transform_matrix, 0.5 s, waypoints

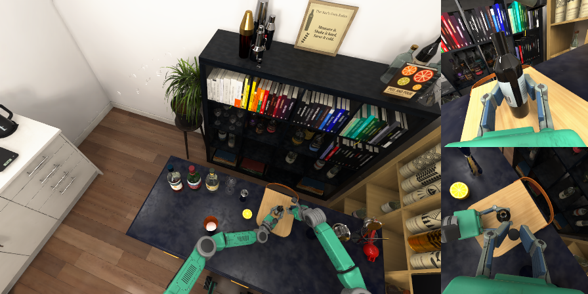R 721 -167 178, 37 34 -86, 68 -74 1, 20. L 736 -131 71, 91 -41 -9, -42 -91 0, 29. Base. Camera 249 120 1370, 52 16 -84, 31 -95 2
right matrix: 0.635 0.676 0.374 0.721 0.586 -0.737 0.336 -0.167 0.503 0.005 -0.864 0.178; gripper: 0.020
left matrix: 0.083 -0.417 0.905 0.736 -0.040 -0.909 -0.415 -0.131 0.996 -0.001 -0.092 0.071; gripper: 0.029
base: 0.000 0.000 0.000

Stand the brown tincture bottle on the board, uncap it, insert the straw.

right matrix: 0.839 0.244 0.486 0.717 0.210 -0.970 0.123 -0.198 0.501 -0.001 -0.865 0.119; gripper: 0.000
left matrix: 0.081 -0.419 0.904 0.736 -0.037 -0.908 -0.417 -0.131 0.996 0.001 -0.089 0.071; gripper: 0.000
